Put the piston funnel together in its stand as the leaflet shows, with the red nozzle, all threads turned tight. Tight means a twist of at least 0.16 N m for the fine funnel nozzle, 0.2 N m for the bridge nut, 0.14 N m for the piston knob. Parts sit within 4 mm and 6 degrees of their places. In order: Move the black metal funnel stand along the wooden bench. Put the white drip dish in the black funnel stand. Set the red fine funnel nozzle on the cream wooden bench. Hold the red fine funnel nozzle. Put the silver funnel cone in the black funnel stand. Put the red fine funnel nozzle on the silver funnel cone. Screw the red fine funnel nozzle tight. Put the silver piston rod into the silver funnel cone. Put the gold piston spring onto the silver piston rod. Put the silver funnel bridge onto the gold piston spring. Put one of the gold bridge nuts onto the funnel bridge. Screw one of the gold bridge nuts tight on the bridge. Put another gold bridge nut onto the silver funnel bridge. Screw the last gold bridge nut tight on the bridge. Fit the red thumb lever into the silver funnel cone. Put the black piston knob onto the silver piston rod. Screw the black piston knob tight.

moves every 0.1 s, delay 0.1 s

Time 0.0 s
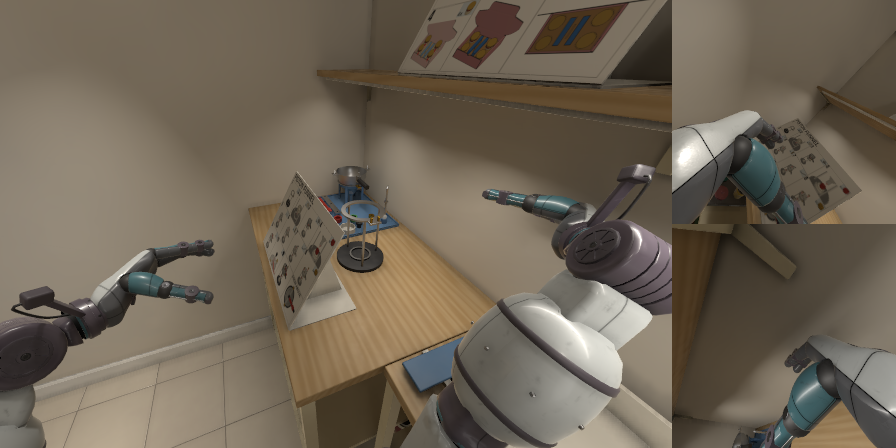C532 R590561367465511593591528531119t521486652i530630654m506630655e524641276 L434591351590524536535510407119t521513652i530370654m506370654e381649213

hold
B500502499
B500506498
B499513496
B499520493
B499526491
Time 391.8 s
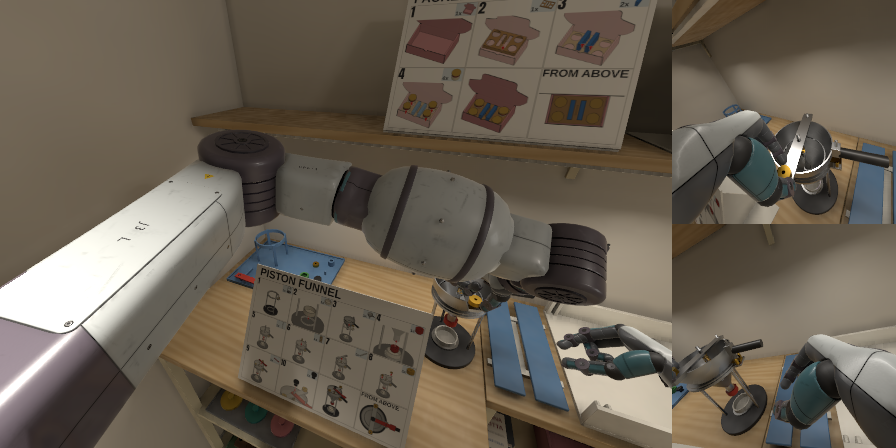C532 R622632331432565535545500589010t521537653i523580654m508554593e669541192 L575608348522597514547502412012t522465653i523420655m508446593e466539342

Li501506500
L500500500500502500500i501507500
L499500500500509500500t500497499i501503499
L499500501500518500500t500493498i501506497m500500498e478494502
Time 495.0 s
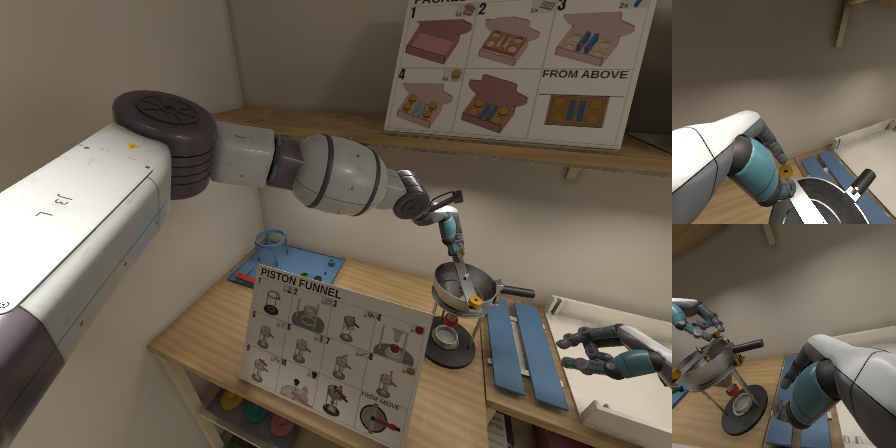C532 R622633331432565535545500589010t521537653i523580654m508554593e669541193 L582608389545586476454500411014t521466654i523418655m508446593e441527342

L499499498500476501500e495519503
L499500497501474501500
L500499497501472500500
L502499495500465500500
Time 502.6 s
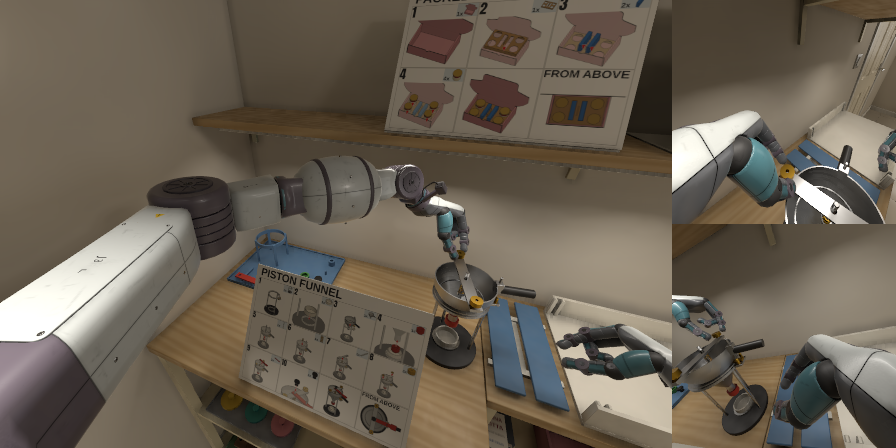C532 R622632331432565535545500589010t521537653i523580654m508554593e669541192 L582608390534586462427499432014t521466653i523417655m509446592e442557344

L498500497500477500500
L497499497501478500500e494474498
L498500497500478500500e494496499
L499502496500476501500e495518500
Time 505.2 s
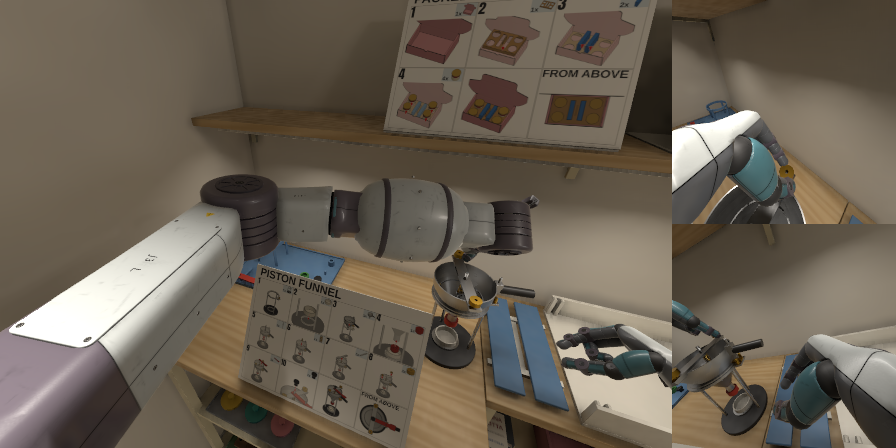C532 R622632331432565535545500589010t521537653i523580654m508554593e669541192 L581608388541586531561500421009t521464653i524424654m509446592e462556343

Lt501490498m500500496
Lm500500496
Lm500500496
L499500500500504500500m500500496
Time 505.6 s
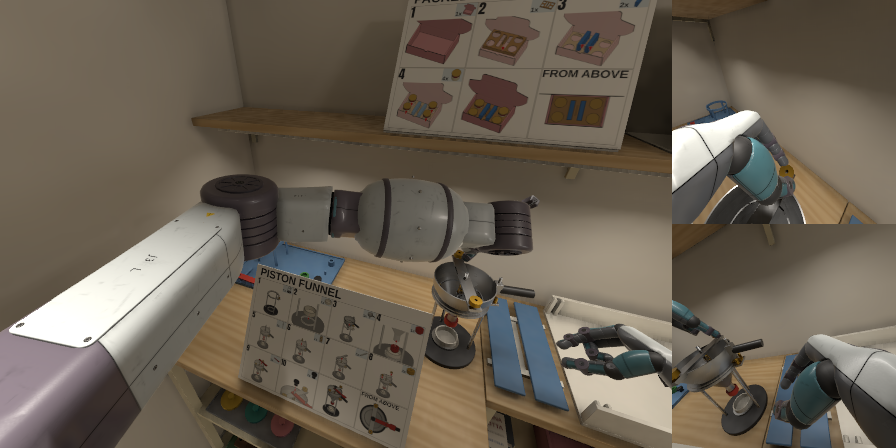C532 R622632331432565535545500589010t521537653i523580654m508554593e669541192 L581608388541586532561500421008t521464653i524424655m509446586e462556343

L499500501500512500500
L498500503500520500500m500500496
L498500504500526499500e463497503
L498500504500530499500m500500497e459496502
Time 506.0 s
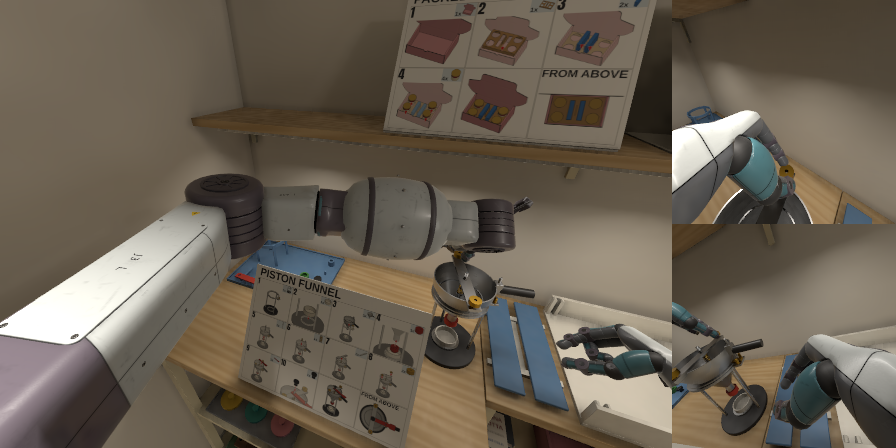C532 R622632331432565535545500589010t521537653i523580654m508554593e669541192 L581608388545586523545501411008t522464653i524424655m509446582e456556344

L498499504499531499500m500499498e460498500
L499499504499531499500e464500499
L500499504500531498500e468499499
L500500504500532498500m500499499e474498499
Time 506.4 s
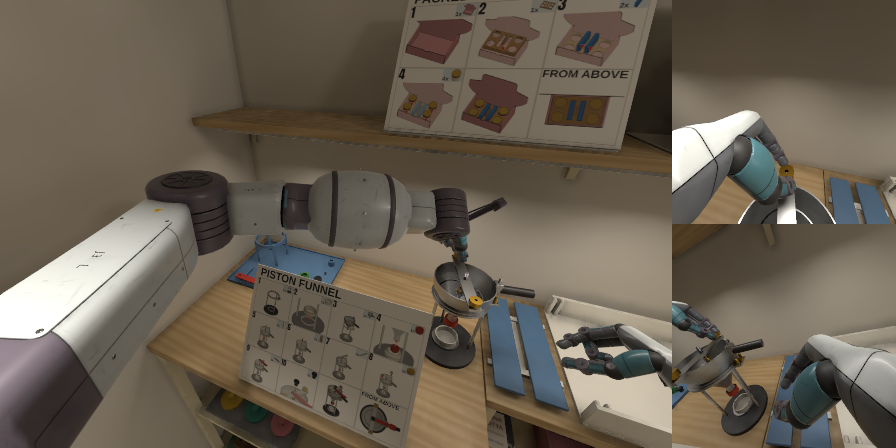C532 R622632331432565535545500589010t521537653i523580654m508554593e669541192 L581608389550587502504500400009t522464653i524424655m509445580e442554344

L500499504499532499500e481497499
L501499504499530499500e489497499
L501499504500528498500e495500499
L502499503500527498500
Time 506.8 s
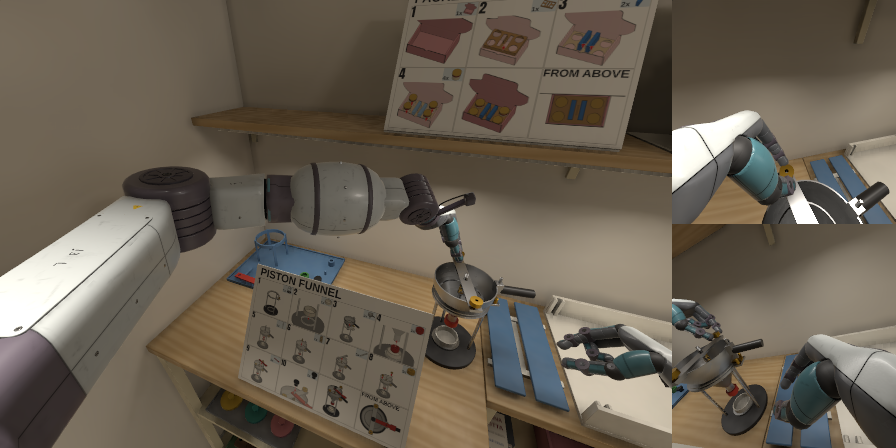C532 R622632330432565535545500589010t521537653i523580654m508554593e669541192 L581608389546587481462499407009t522464653i524424655m509444579e435553343

L502499503500526498500
L503499503499526498500
L503499503499527499500e520535499
L503499503500529499500
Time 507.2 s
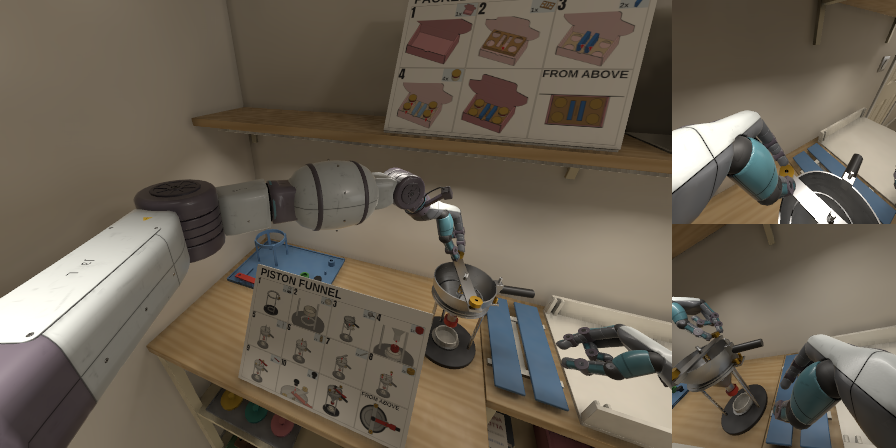C532 R622633331432565535545500589010t521537653i523580654m508554593e669541192 L581608390537586465431500427009t522464653i524424655m509444579e437558344

L504499502500530499500
L505499502500531499500
L505499501499529500500
L504499501500525500500
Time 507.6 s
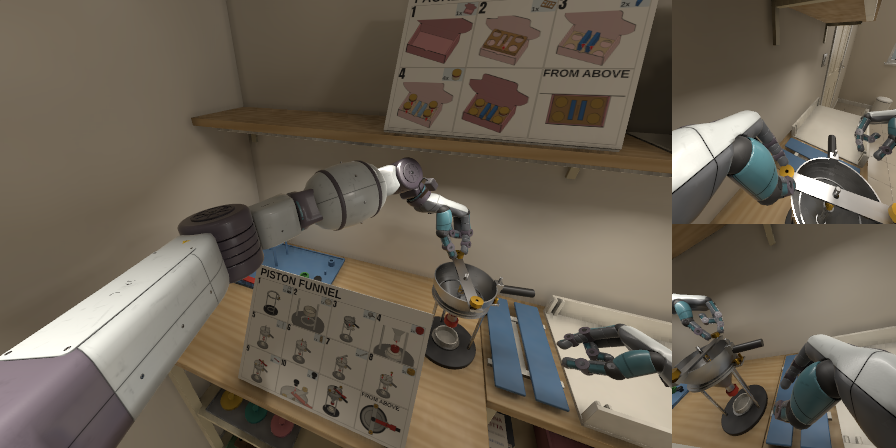C532 R622632331432565535545500589010t521537653i523580654m508554593e669541192 L582608390520586453408500462009t522464653i524424655m509444579e451569342

L503499500500517500500t499491497
L501499500
L499499500500503501500
L499499500
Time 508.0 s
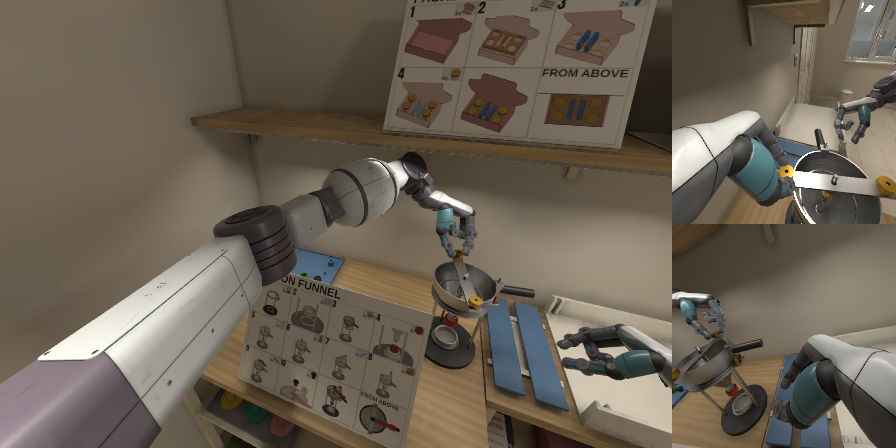C532 R621632331432565535545500589010t521537653i523580654m508554593e668541192 L582608390510586450402500481009t521464653i524424655m509444579e466569341

hold
Lt501492498
Lt500496499i500504499
Lt500499500i500499500
Lt500501500
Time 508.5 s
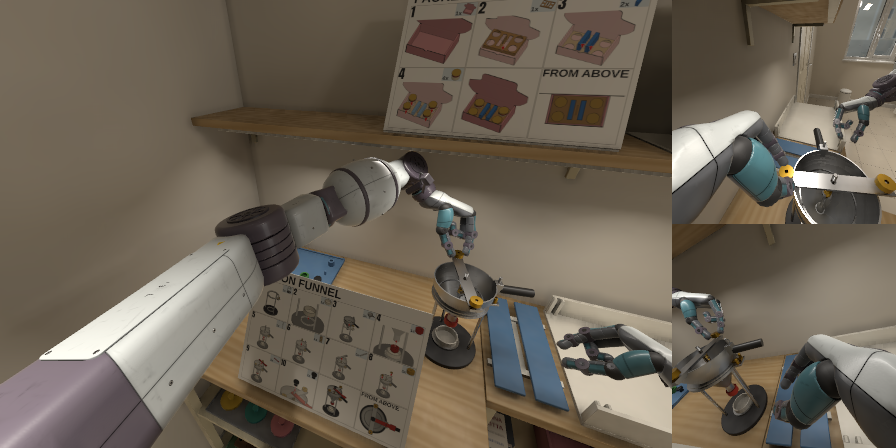C532 R622632331432565535545500589010t521537653i523580654m508554593e669541192 L582608390509586450402500481010t521464653i524424655m509444579e467569341

Li500499500
Lt500501500
Lt500502500i500499500
Lt500502500i500498500
hold
Li499497500m500500502
Lt501499500m500500507
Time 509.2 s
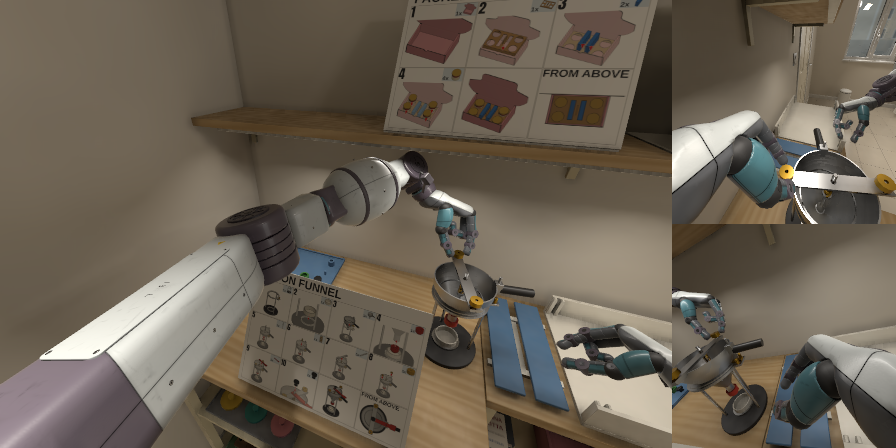C532 R622632331432565535545500589010t521537653i523580654m508554593e669541192 L582608390509586450402500481015t520467653i523420655m509444579e467568341

Lm500501506
hold
L499500500500491500500m500502506e479499503
L497500500500477501500
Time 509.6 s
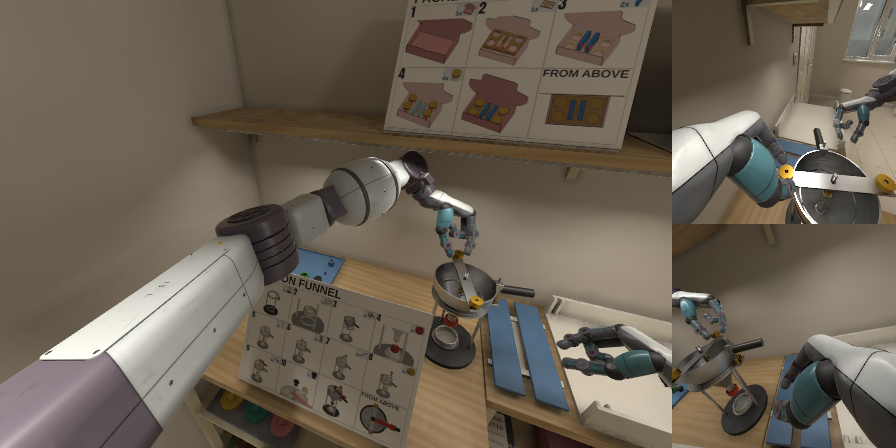C532 R622632331432565535545500589010t521537653i523580654m508554593e669541192 L583608390510586450402500481014t521466653i523418655m509445585e467569341

L494499500500469500500e436493507
L493499498500469499500m500500503e442485505
L495499497500470499500t500499500m500499502e453478503
L497499497500471499500e463471501
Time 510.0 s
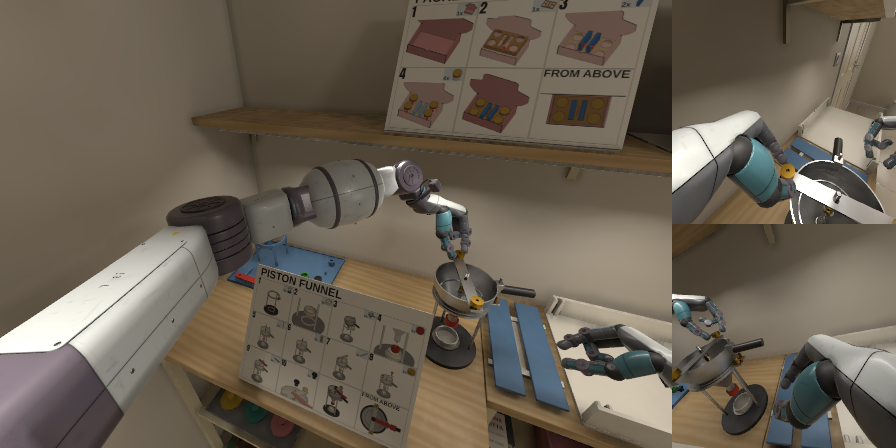C532 R622632331432565535545500589010t521537653i523580654m508554593e669541192 L582608390528586457417499444014t521466653i523418655m509447591e448565343

L499501496500473499500m499499502
L498501496500474500500e481470501
L498500496500475500500e488485500
L497500497500475500500e492506499
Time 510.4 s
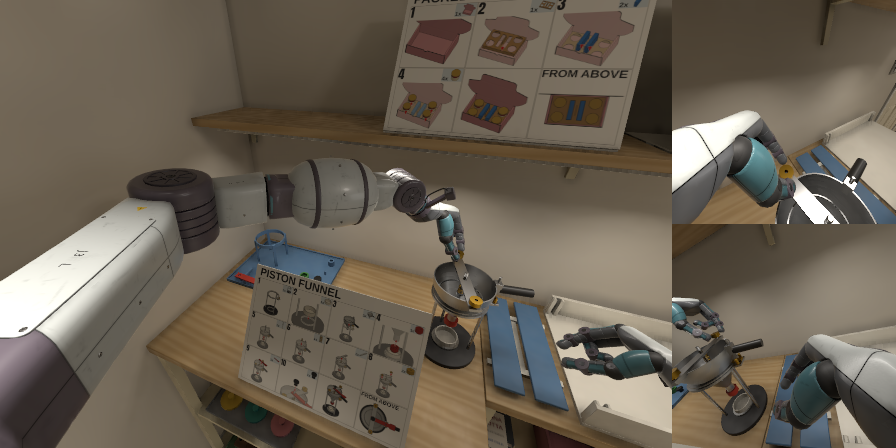C532 R622632331432565535545500589010t521537653i523580654m508554593e669541192 L581608389542586471444499417014t521466653i523418655m508446593e436553344

L498500497500473501500e497525498
L499501496500468501500e505539498
L500502495500464501500e516534499
L501500495501458501500e530518500
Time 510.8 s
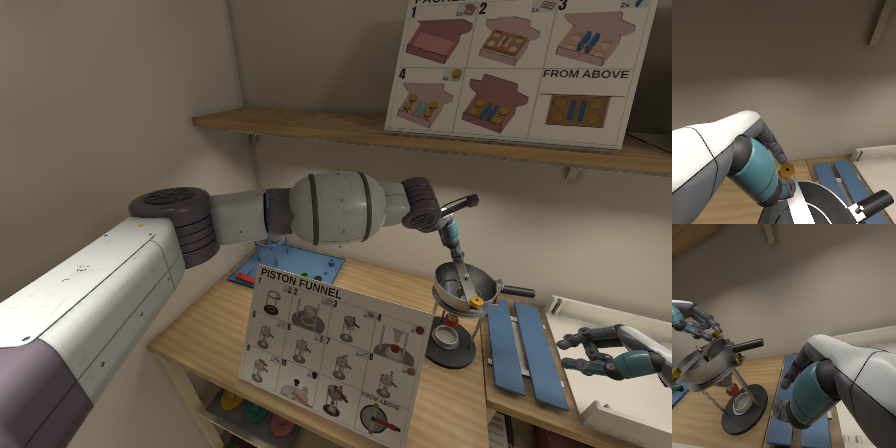C532 R622633330432565534545500589010t521537653i523580654m508554593e669541192 L581608389551586490482499402014t521466653i523418655m508446593e434561343

L502498494501452502500e548506501
L503499493501451502500e560503500
L504502494500455502500e562495498
L503501496501469502500e548491497
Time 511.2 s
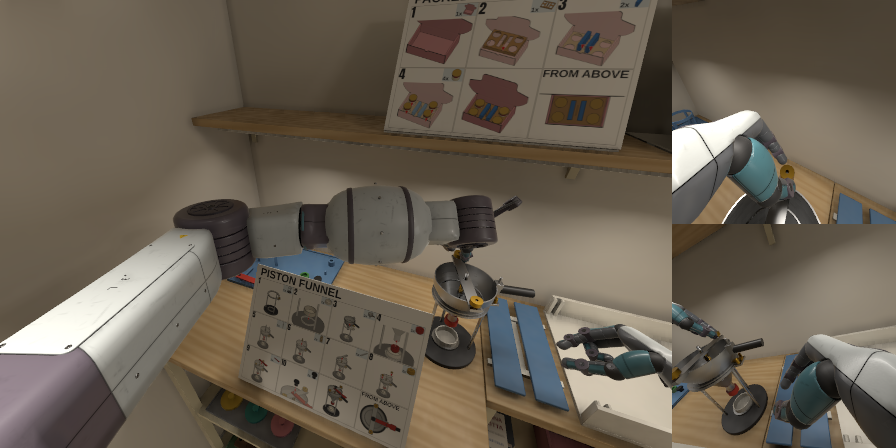C532 R622632331432565534545500589010t521537653i523580654m508554593e669541192 L581608388548585522544499410014t521466653i523418655m508446593e449567343

L501500498501485503500
L498502500
L498500500499499501500
hold
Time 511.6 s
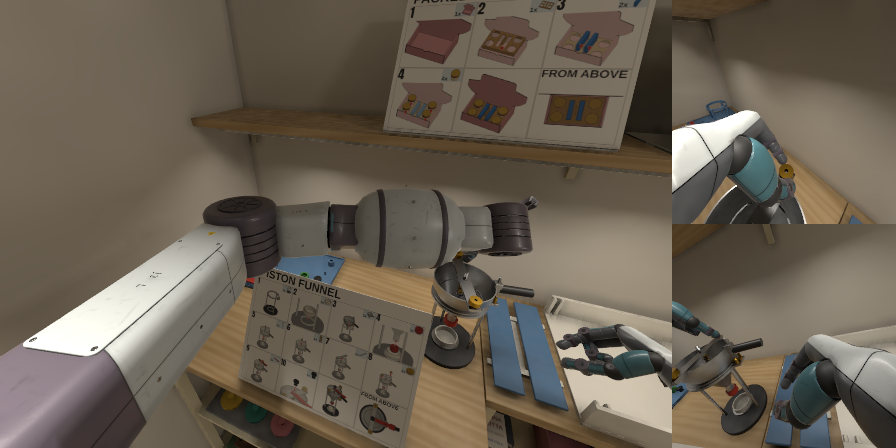C532 R622633331432565535545500589010t521537653i523580654m508554593e669541192 L581608388541586532561500421014t521466653i523418655m508446593e461565342

Li500502500
Li501506500
Li501507500
Li501507500
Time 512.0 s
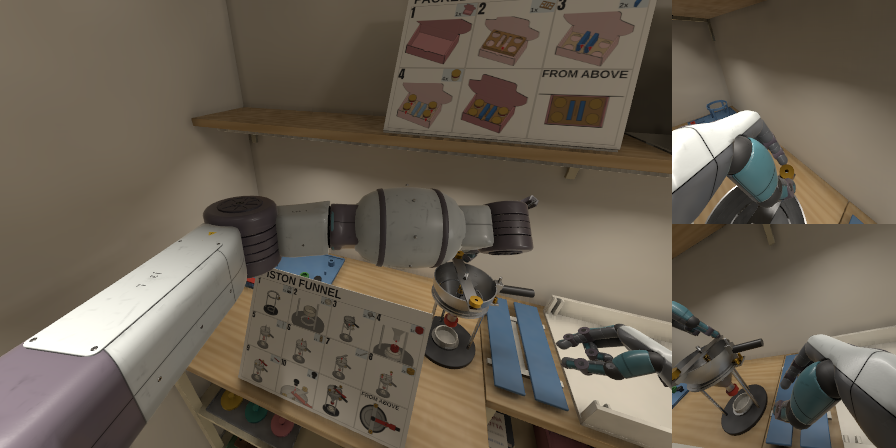C532 R622633331432565535545500589010t521537653i523580654m508554593e669541192 L581608388541586531562500421012t521466653i523421655m508446593e461565342

Lt500498500i500503499
Lt501494499i501505498m500500498
L501500500t501490498i501508497m501501496
Lt501489497i501509497
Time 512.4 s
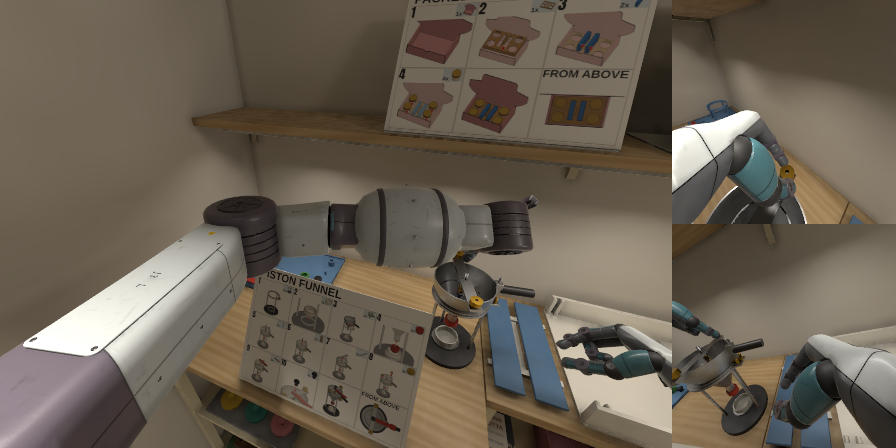C532 R622633331432565535545500589010t521537653i523580654m508554593e669541192 L581608388541586531562500421011t521466653i524424655m508446592e462565342

Lt501490498m500500496
Li502510497m500500496
Lm500500496
Lm500500496
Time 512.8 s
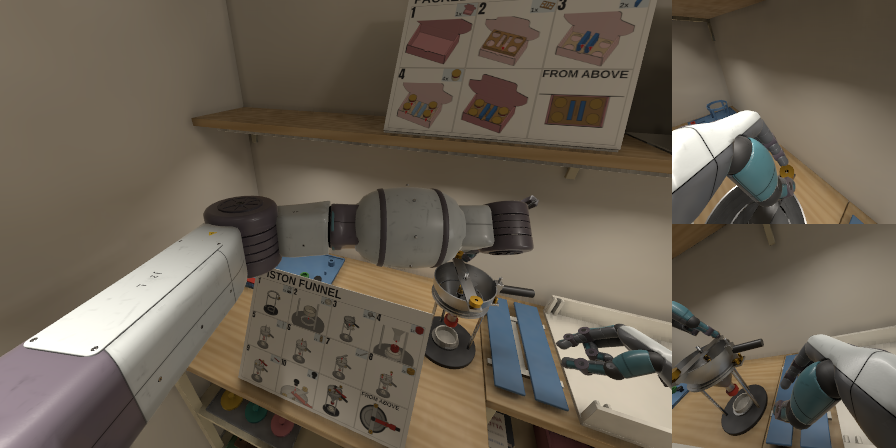C532 R622632331432565535545500589010t521537653i523580654m508554593e669541192 L581608388541586531562500421009t521465653i524424655m509446587e462565342

hold
L500500501500505500500m500500496
L499500502500514500500
L498500503500522500500m500500496e468497504
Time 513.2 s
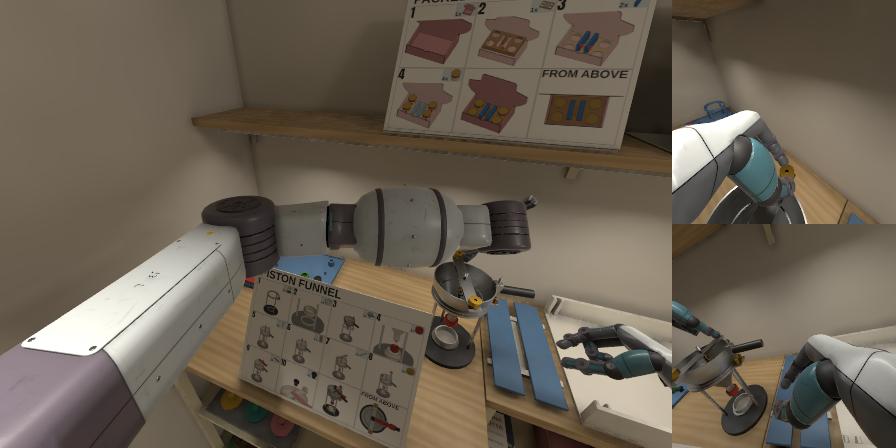C532 R622633331432565535545500589010t521537653i523580654m508554593e669541192 L581608388542586529558500418009t521465653i524424655m509446583e461565342

L497500504500527499500
L498500504500530499500e459497502
L499499505500531499500i501509498m500498499e461497500
L499499504500532499500e465497499
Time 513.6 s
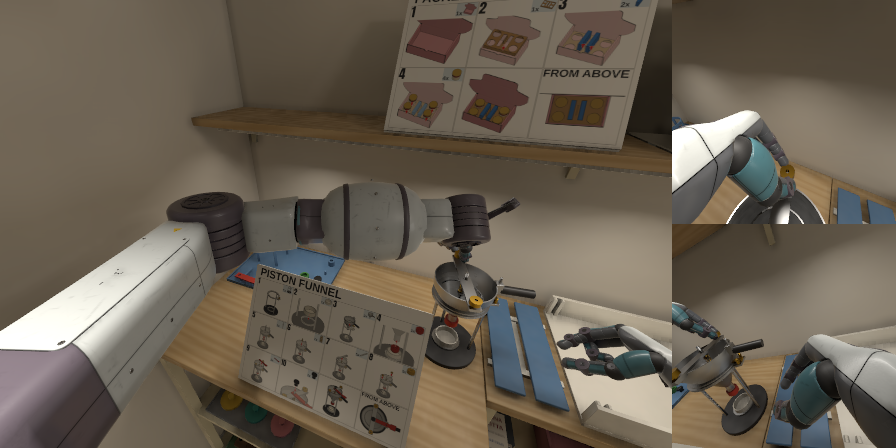C532 R622632331432565535545500589010t521537653i523580654m508554593e669541192 L581608388549586512524500403010t522465653i524424655m509446579e448564343

L499499504500532498500e469498498
L500500504499531498500e476497498
L500500504499531499500e483496499
L501500504500531499500e490497500
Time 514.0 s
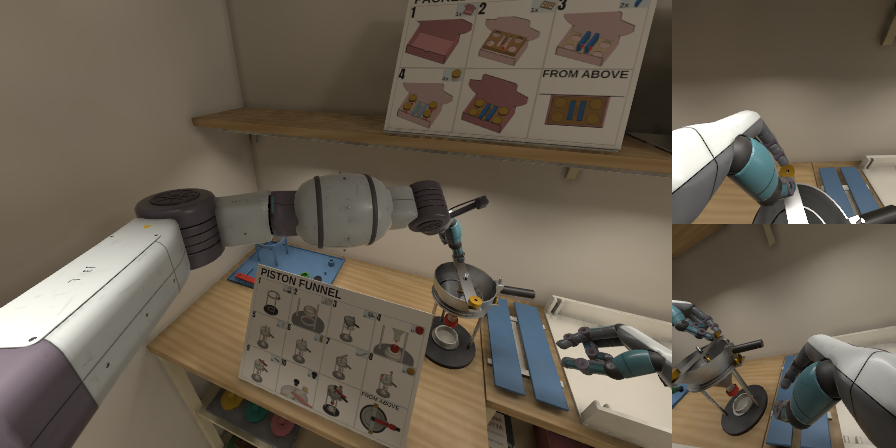C532 R622632331432565535545500589010t521537653i523580654m508554593e669541192 L581608389549586490480500402010t522464653i524424655m509444579e436562343

L501499503500530498500
L502499503499528498500
L502499503499527498500
L503499503500527499500
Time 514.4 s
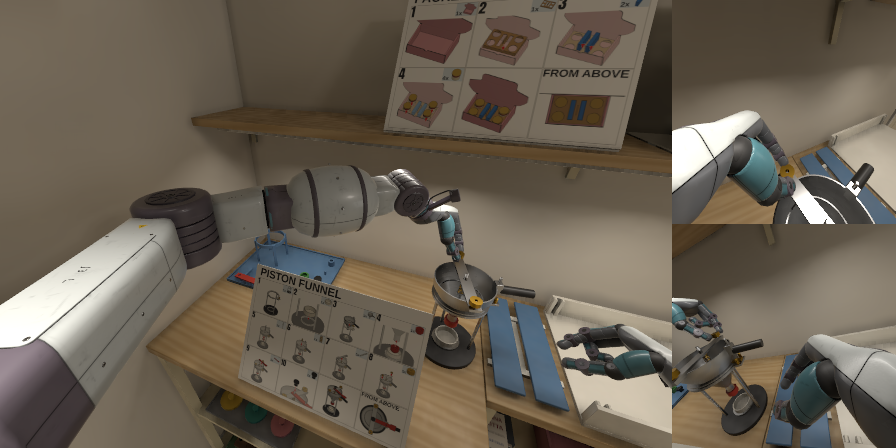C532 R622632331432565535545500589010t521537653i523580654m508554593e669541192 L581608389541586471443499418010t521464653i524424655m509444579e435562343

L503499503500529499500
L504499502500530499500
L504500502499531499500
L504499502499530500500
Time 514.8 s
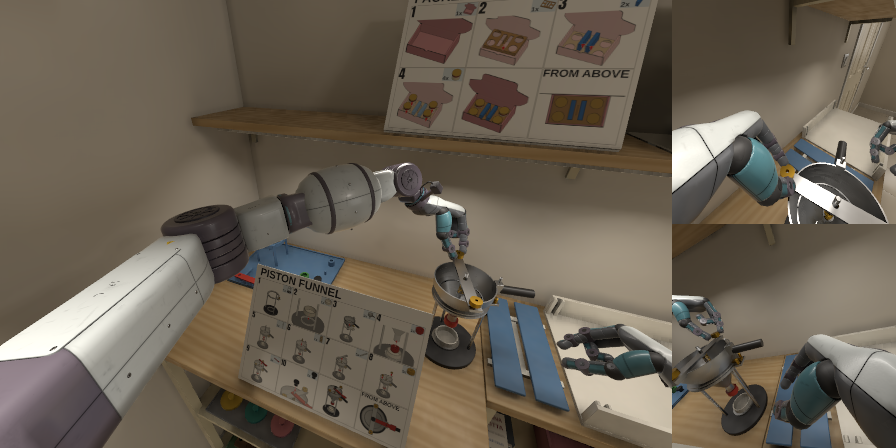C532 R622632330432565535545500589010t521537653i523580654m508554593e669541192 L582608390527586457415500447010t522464653i524424655m509444579e445569342

L504499501499527500500
L504499500500522500500
L502500499500513500500t501490498i502511497
hold
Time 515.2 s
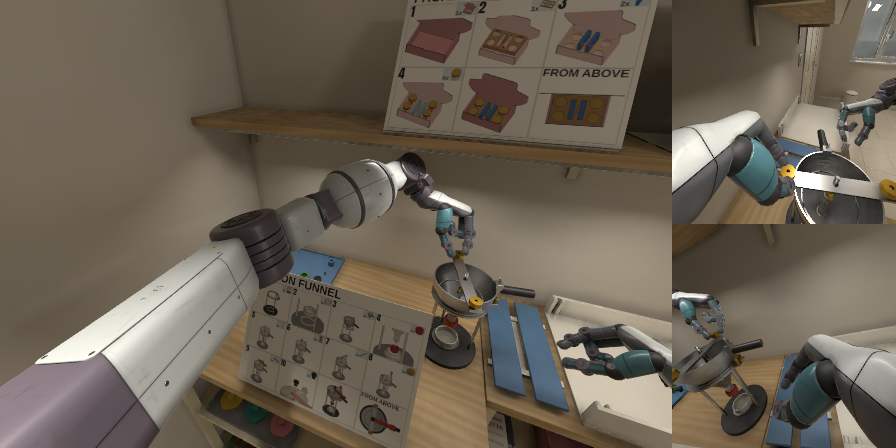C532 R621632330432565535545500589010t521537653i523580654m508554593e669541192 L582608390511586450402500479009t521464653i524424655m509444579e464571341

hold
Lt500492498i501510497
Lt500491498
Lt500494499i501508498
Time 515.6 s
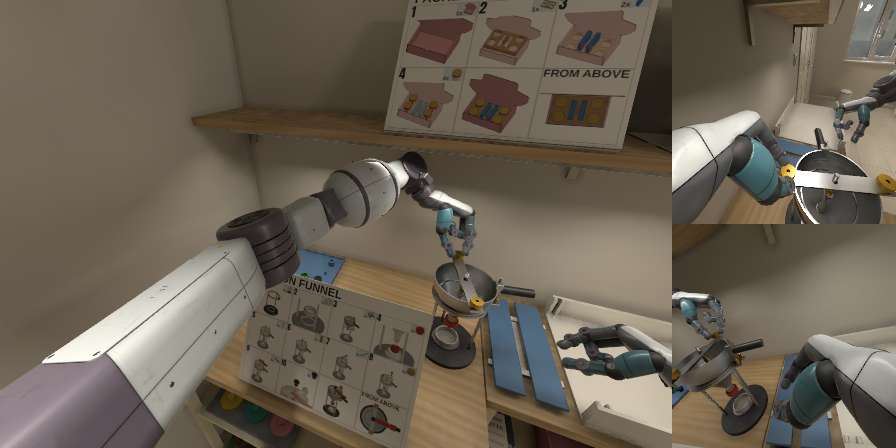C532 R622632331432565535545500589010t521537653i523580654m508554593e669541192 L582608390510586450402500481009t521463653i524424655m509444579e468570340

Lt501497499i501505499
Lt500499500i500501500
Lt500499500i500499500
Lt501500500
Lt501500500i500499500
Lt501501500
Lt500503500i499497500
Lt500504499i499496499
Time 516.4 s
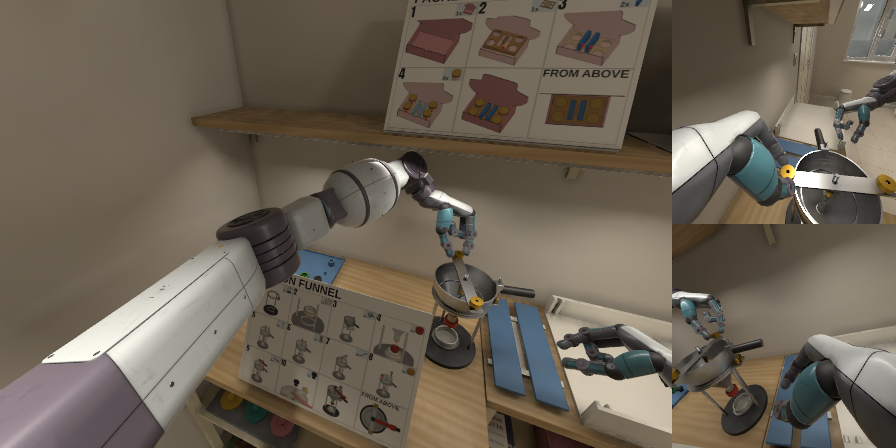C532 R622632331432565535545500589010t521537653i523580654m508554593e669541192 L582608390510586450402500481012t521466654i523422656m509444579e468570340

hold
Lt501500500i500497500m500502504
L500500500t501498500i500499500m500501504
Lt500497500m500501505
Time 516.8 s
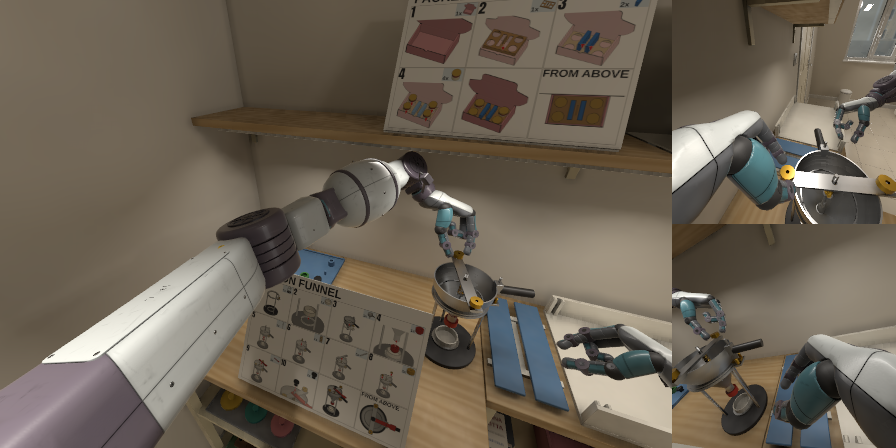C532 R622632331432565535545500589010t521537653i523580654m508554593e669541192 L582608390510586450402500481017t521468653i523418655m509445581e468570340

L500500500500497500500t500498500m500500509e492497502
L498500499500485501500
L496499498500474501500m500500506
L494500497500469500500m500500503e438494505
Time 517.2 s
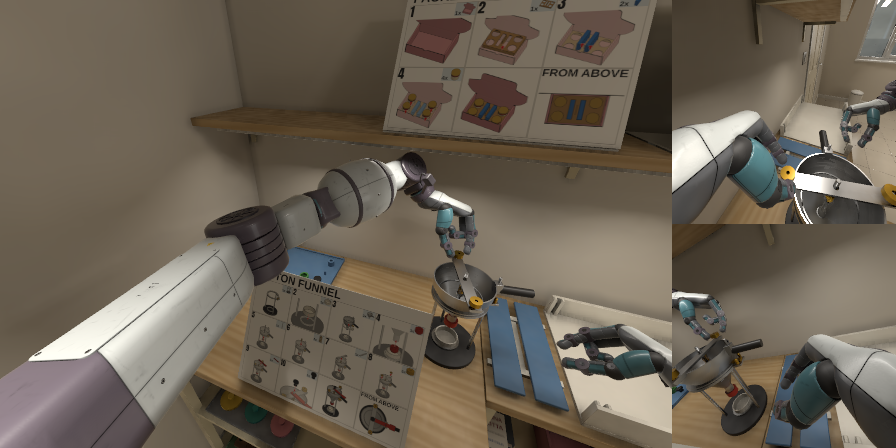C532 R621633331432565535545500589010t521537653i523580654m508554593e668541192 L582608390515586451405499468015t521467653i523418655m509446590e462569341

L494499497500469499500t501498500e446484504
L496499497500470499500e456477502
L498501496500471499500e466474501
L498501496500473500500e475478500
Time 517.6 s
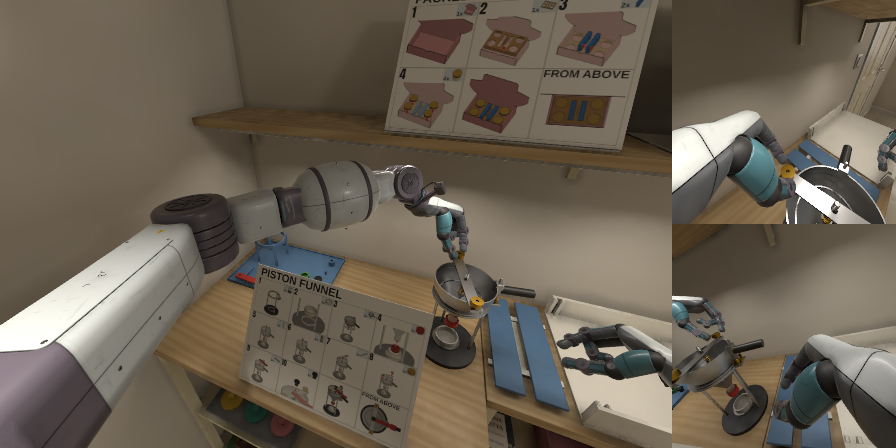C532 R622632331432565535545500589010t521537653i523580654m508554593e669541192 L582608390534586462427499432013t522465653i523418655m509446592e442564343

L498501496500474500500m500500501e482494499
L498501496500474500500e490512498
L498501497501472500500t500501500e496515498
L499499497501469501500
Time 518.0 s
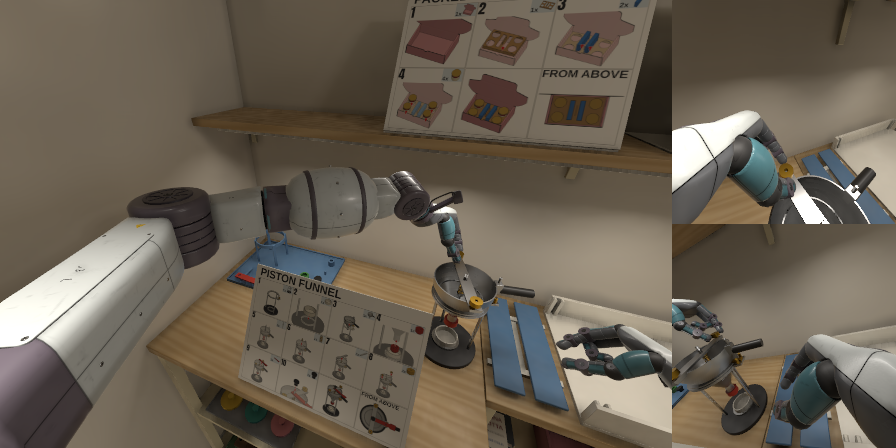C532 R622633331432565534545500589010t521537653i523580654m508554593e669541192 L581609389546586477457499410013t522465653i523418655m509446593e434561343

L500500495501467501500
L501502494500464501500t500499500e522505502
L501501495500457501500t500499500e538503503
L502500495500451502500e555502501
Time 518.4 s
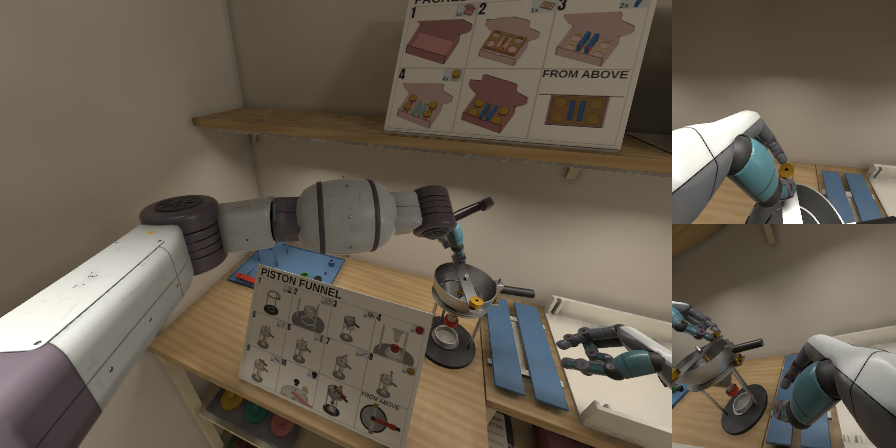C532 R622633331432565534545500589010t521537653i523580654m508554593e669541192 L580608388552585501504499400014t521466653i523418655m509446593e437565343

L503500494501453502500e563502499
L504500495501461503500e558502496
L502501497500477503500e538501497
hold
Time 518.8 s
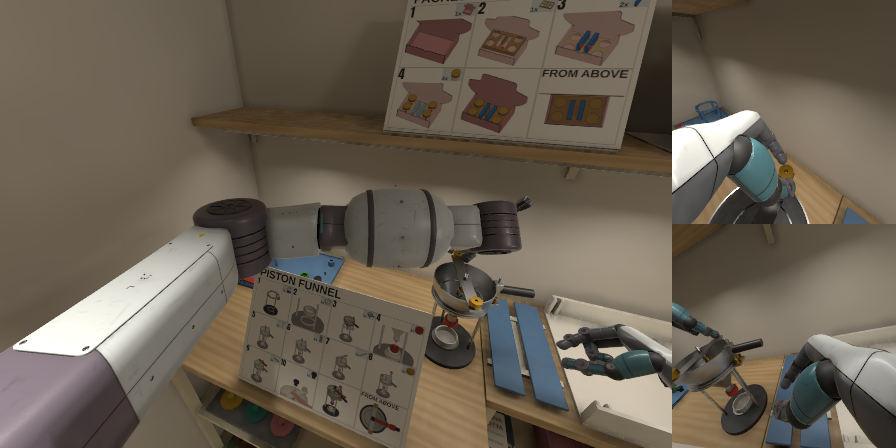C532 R621633331432565534545500589010t521537653i523580654m508554593e668541192 L581608387543585530559499419014t521466653i523418655m509446593e457566343

L498500501500498502500
hold
Lt500498500i500502500
L500501500t500499500i500505500
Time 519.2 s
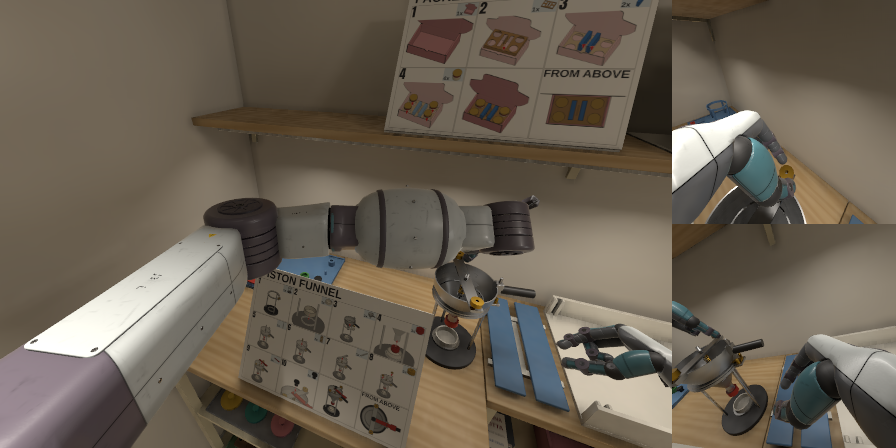C532 R622632331432565535545500589010t521537653i523580654m508554593e669541192 L581608387541586531561500421014t521466653i523418655m509446593e462566342

hold
L499501500i501505500
Li501505500
L499500500t500498499i500502499
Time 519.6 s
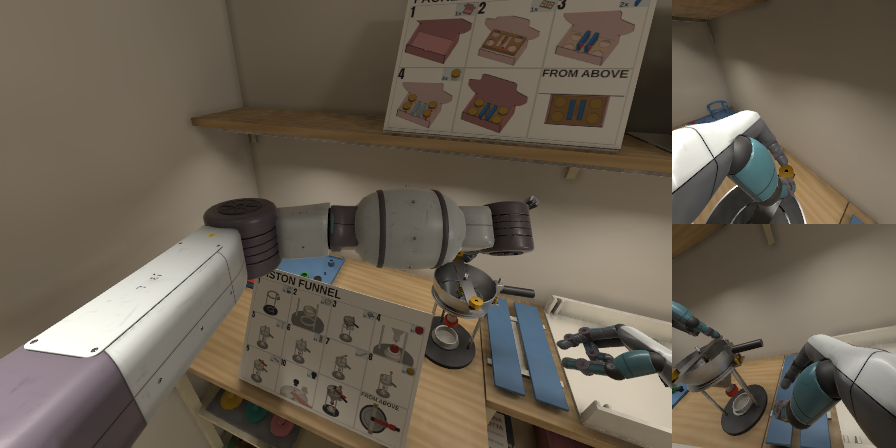C532 R622632331432565535545500589010t521537653i523580654m508554593e669541192 L581608387540586531561500421011t521465653i524423655m509446593e461566342

Lt500493498i500504498m500500498
Lt501489498i501507498m500501496
Lt501490498i501508498
Lm500500496
